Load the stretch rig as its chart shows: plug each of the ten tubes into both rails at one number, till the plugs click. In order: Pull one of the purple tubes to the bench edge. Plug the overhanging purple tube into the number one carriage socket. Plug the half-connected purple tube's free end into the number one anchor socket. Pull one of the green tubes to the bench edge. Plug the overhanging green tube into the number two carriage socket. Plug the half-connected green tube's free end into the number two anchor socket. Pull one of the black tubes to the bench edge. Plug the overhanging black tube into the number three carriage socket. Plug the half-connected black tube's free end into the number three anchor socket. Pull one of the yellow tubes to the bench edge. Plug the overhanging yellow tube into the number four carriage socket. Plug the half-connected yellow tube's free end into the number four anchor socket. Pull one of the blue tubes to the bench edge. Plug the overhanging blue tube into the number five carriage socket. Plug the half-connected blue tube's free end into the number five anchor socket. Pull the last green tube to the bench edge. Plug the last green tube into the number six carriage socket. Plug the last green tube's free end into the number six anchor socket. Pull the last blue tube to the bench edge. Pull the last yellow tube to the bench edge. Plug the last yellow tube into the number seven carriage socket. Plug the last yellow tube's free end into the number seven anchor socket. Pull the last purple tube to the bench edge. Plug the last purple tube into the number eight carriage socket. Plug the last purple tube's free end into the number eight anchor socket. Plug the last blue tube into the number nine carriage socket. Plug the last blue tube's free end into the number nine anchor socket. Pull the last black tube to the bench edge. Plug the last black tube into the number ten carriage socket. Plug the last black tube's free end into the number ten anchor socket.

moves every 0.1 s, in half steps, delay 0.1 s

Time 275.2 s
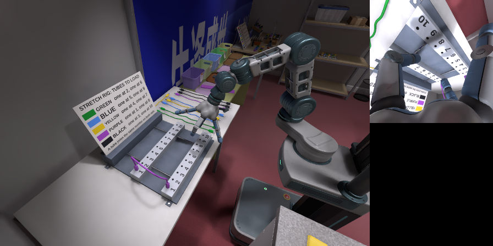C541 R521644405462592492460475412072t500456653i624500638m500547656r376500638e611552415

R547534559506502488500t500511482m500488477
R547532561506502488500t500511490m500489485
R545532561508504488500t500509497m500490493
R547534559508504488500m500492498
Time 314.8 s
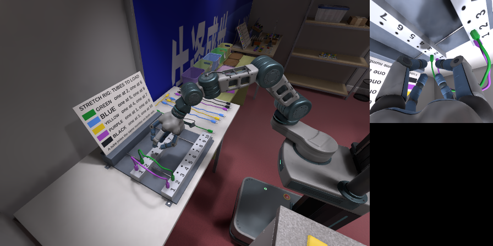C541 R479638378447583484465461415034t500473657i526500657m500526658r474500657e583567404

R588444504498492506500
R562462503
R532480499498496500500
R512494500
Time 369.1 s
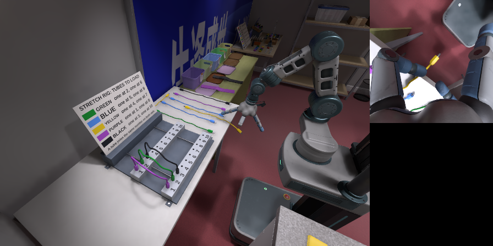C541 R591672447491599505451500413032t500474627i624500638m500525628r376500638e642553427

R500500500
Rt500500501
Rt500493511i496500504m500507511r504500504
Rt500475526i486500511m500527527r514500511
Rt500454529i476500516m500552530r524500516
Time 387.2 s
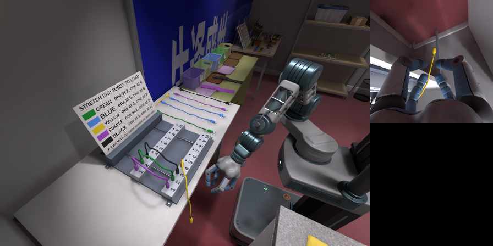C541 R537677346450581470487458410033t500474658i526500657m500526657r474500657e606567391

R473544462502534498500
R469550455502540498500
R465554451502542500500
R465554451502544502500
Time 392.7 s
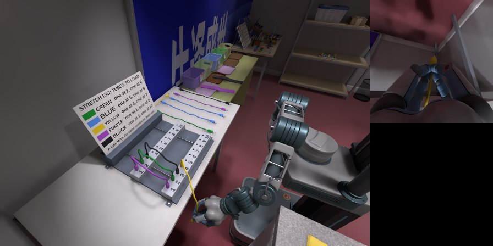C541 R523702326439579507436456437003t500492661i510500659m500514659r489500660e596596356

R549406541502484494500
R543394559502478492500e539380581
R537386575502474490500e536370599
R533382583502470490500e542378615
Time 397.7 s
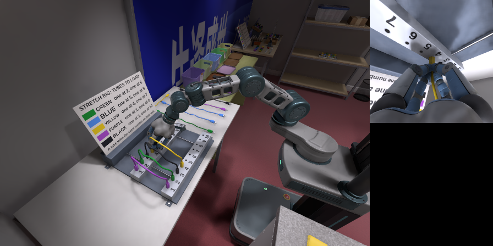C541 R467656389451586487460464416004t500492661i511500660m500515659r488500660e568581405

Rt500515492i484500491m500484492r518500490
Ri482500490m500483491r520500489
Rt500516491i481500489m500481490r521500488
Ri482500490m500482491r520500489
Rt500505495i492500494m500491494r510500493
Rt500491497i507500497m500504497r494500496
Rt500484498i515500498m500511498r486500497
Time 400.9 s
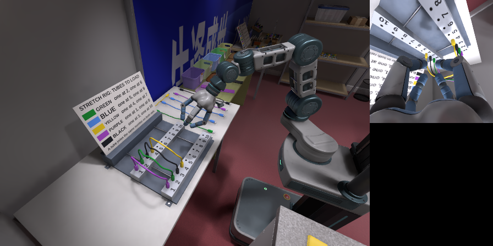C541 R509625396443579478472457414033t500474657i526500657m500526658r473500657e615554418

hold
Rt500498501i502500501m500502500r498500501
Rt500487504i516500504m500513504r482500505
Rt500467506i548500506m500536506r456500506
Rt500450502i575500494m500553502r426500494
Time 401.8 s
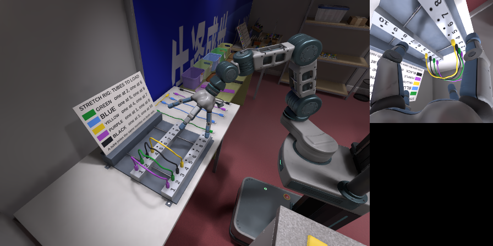C541 R509625396444580478472457414154t500413660i613500648m500587660r388500648e614554418

Ri505500495r495500495
R500502502t500508499m500493499r497500497
R504506508502500498500t500512500m500489500
R510512518502502496500t500511500m500489500
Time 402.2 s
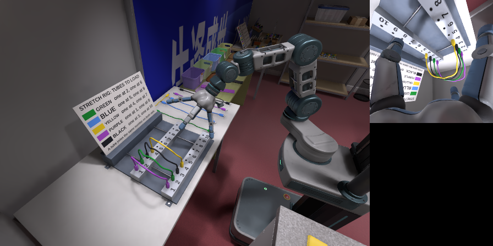C541 R509625396444580478472457414158t500412658i623500638m500589658r377500638e614554418

R521518532504502494500t500511500m500489500
R527526544506502490500t500511500m500490500
R531530549506504488500t500511499m500490499
R531534551506504488500t500511499m500490499
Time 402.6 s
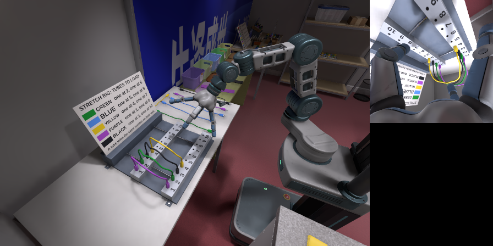C541 R513629402447583481469461413133t500425658i624500638m500577658r376500638e616554419

R533532553506504488500t500512500m500490500
R533534553506504488500t500513500m500488500
R533534551506504488500t500513500m500488500
R533532551506504488500t500512500m500488500
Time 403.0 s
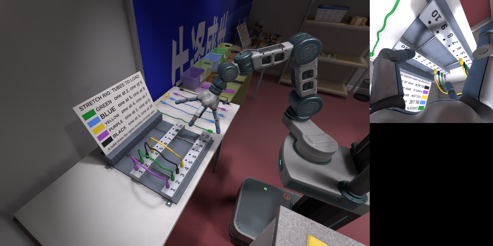C541 R520636413454588486464467413106t500440657i624500638m500565658r376500638e617554421

R533532551506502488500t500512496m500488500e504508514
R533532551506502488500t500512487m500488499e504510514
R533532551508504488500t500512479m500488490e502506510
R533534551508504488500t500512476m500488481e500504510
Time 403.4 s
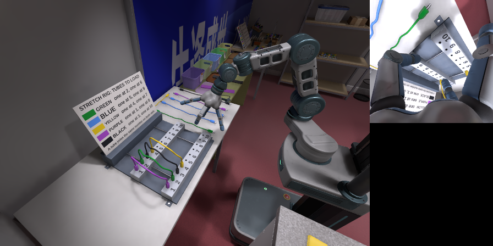C541 R528644426462592491459475413071t500459649i624500638m500548657r376500638e618555425

R531534549506504488500t500511483m500487472e498506512
R531532553506504488500t500510491m500488478e498508514
R533532553508504488500t500509497m500489487
R533532551508504488500m500490495
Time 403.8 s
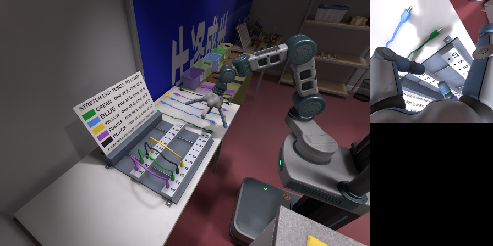C541 R534650435469595496455481413043t500471628i624500638m500533632r376500638e618557427

R533534551508504488500t500504499m500498497
R531534551508504490500t500501500m500499499
R533534551508504490500t500501499m500497498r500500501
R533532551508504488500t500504497i498500502m500492496r504500504
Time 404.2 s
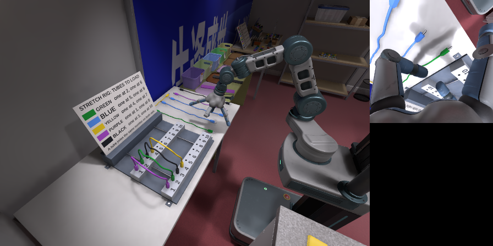C541 R541657446477597501452490413030t500478627i624500638m500527627r376500638e617558430

R531532549506504488500t500506495i495500504m500489493r507500506
R527528544506504490500t500499501i501500500m500501501r499500499
R519520532t500496503m500503504
R512512518504502496500
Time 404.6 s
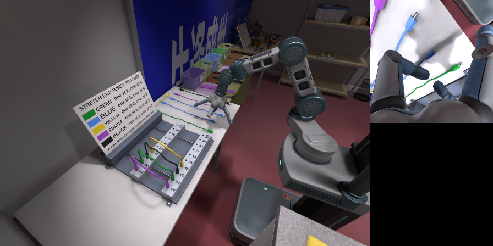C541 R547664457485599506449497414018t500481624i621500640m500519622r381500642e615560433

R506506508
hold
hold
R500508500
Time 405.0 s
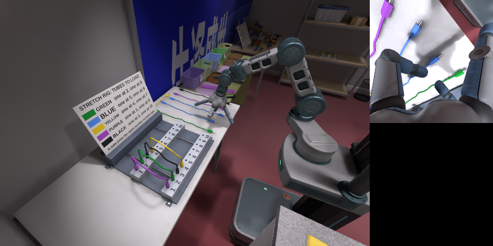C541 R549665459486599508448500415027t500477627i624500638m500523627r376500638e614561433

R502520498
R504538498500502500500
R506552496
R506558498
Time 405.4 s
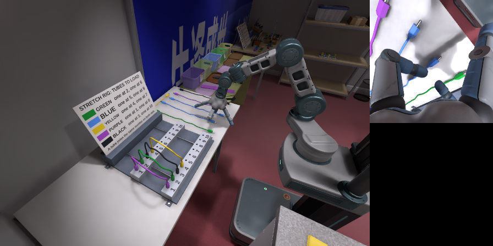C541 R550671459487599508447500415027t500477627i624500638m500523627r376500638e611563434

R506554498500502500500
R504544498
R502532498e490520504
R500516500
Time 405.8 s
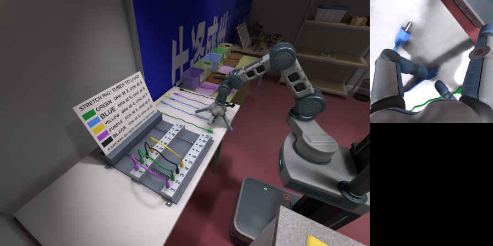C541 R551681458487599508447500416027t500477627i624500638m500523627r376500638e608567435

hold
R498500500
hold
R500500500
Rt500505500m500495500
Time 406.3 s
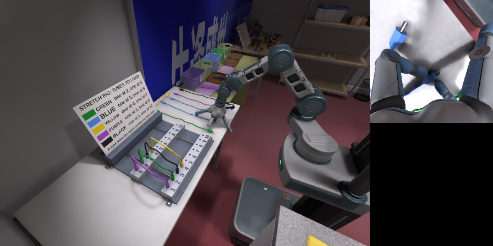C541 R550683458487599508447500416027t500477627i625500638m500523627r376500638e608568436

hold
Rt500505500m500495500
Rt500505500m500495500
Rt500505500m500495500
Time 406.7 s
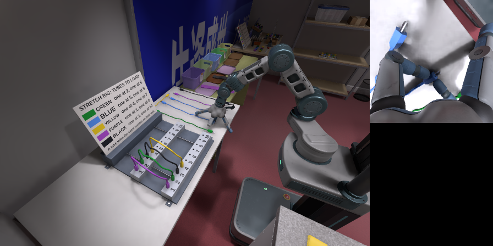C541 R551683458487599508447500416017t500483627i625500638m500518627r376500638e608568436

Rt500505500m500495500
Rt500500499m500500499
Rt500501498i498500501m500498497r502500501
Ri496500503m500497497r505500505
Ri494500505r507500506
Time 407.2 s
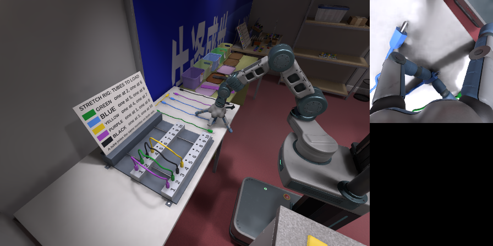C541 R551683458487599508447500416010t500486627i624500638m500515627r377500639e608568436

hold
Ri495500504r505500504
Rt500502499i494500505r504500503
Rr504500503
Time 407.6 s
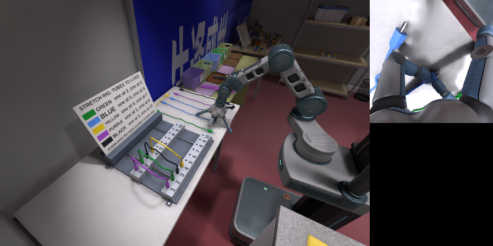C541 R551683458487599508446500416009t500486627i621500640m500514626r383500644e608568436

hold
R498498500i494500505r503500502
R498490500
R500480500i493500505r503500502
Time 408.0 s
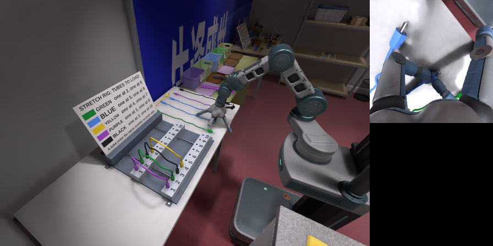C541 R551682458487599508446500416009t500486627i620500641m500514627r385500646e608568436

R506468498
R518462490500498502500i494500505
R540472477502498504500i496500503r502500501
R559488467502498504500i494500504r505500503
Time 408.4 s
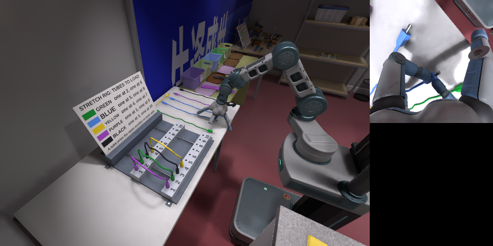C541 R553676457485599508447499415009t500486627i613500647m500514627r388500648e615562433

R573502461504498504500i497500502r505500503
R577506457504496506500i496500502r505500503
R579508455502496506500i496500502
R579508457502496506500
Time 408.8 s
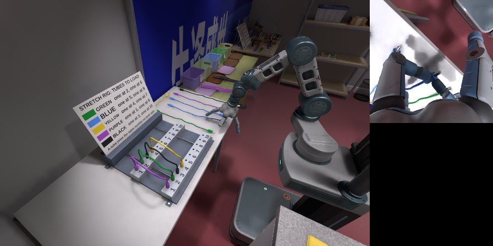C541 R568676448481598511449500414009t500486627i608500650m500514627r393500651e626557428

R573512459502498504500
R565514463502498502500e544494477
R553518469
R544520475
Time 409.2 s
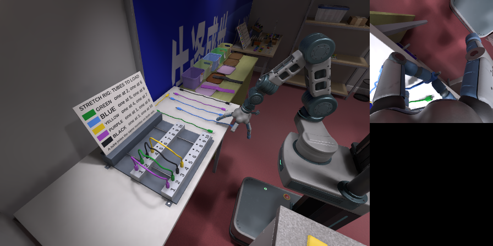C541 R581678441478597512450500413009t500486627i605500652m500514627r394500652e633555424

R528518484e514508490
R518512490e514508492
R512504494e508502496
hold
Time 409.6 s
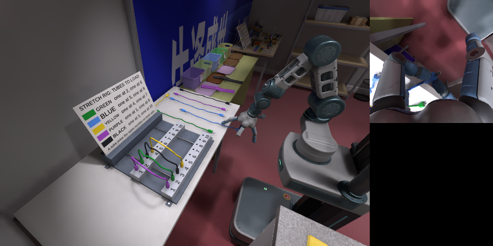C541 R588682437478597512450500413009t500486627i605500652m500514627r395500652e637556422

hold
R500500502500500502500
hold
hold
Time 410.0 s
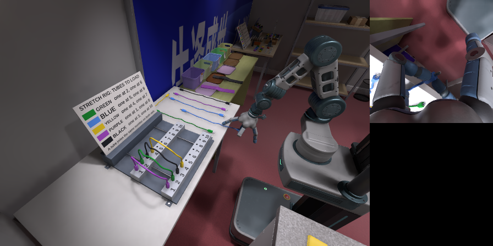C541 R588682437478597512451500413009t500486627i605500652m500514627r395500652e637556422

hold
Rt500501499m500499499
Rt500500499m500500499
Rt500498500m500502500
Rt500495500m500504500
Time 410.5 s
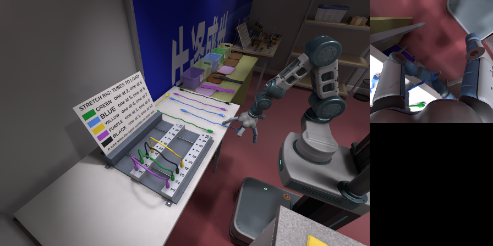C541 R588682437477597512451499413010t500486626i605500652m500515627r395500652e637556422

Rt500489501i505500497m500510501r495500497
Ri511500493r489500493
Ri514500490r487500491
Ri513500491m500503500r488500491
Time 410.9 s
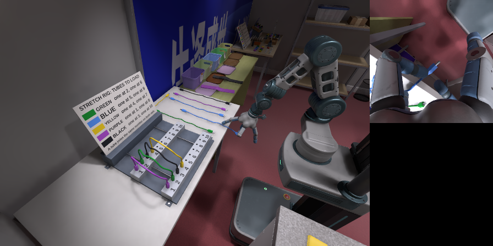C541 R588682437477597512451499413027t500477627i609500649m500522627r390500649e637556422

Ri509500493r491500493
Rr494500495
Ri502500498
Ri501500499
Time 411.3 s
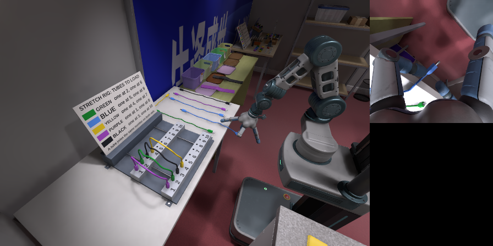C541 R588682437477597512451499413031t500475627i623500639m500525627r377500639e637556422

R500496500i501500499
R500488500500500498500
R496476502496500492500
R488462504492500484500
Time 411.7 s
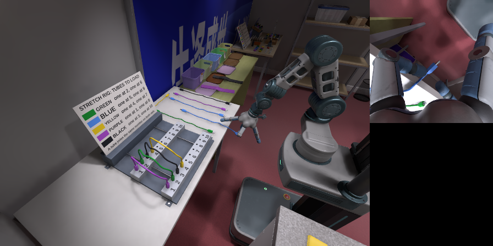C541 R588681437478597512451500413031t500475627i624500638m500525627r376500638e638555421

R486460506490500482500
R488464506490500484500
R494476504494500488500
hold
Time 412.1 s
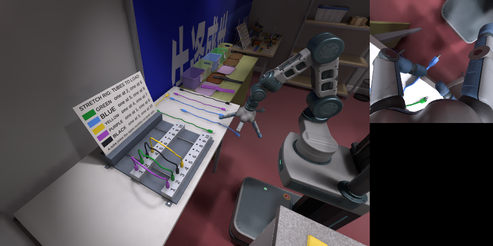C541 R586673438489599505451499413031t500475627i624500638m500525627r376500638e639553424

R498498500500500498500
hold
hold
Rt500497504i499500501m500502504r501500501
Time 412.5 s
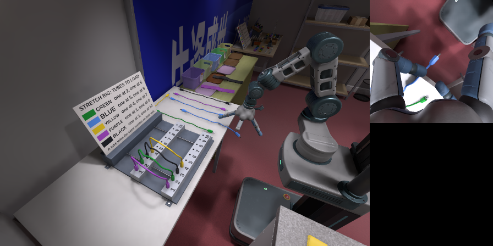C541 R586672438491599505450500413031t500475627i624500638m500525627r376500638e638553424

Rt500485519i492500507m500515519r508500507
Rt500464529i481500514m500541531r519500514
Rt500445525i474500517m500556526r526500517
Rt500452511i477500513m500548513r523500513
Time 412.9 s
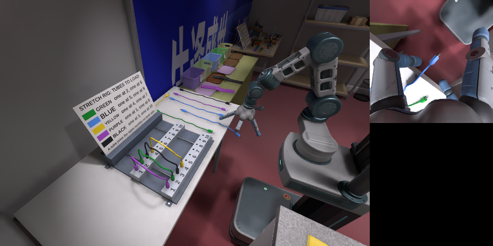C541 R586672438491599505450500413103t500438658i608500651m500560657r392500651e638553424

hold
Rt500487498m500516498
hold
Rm500505498
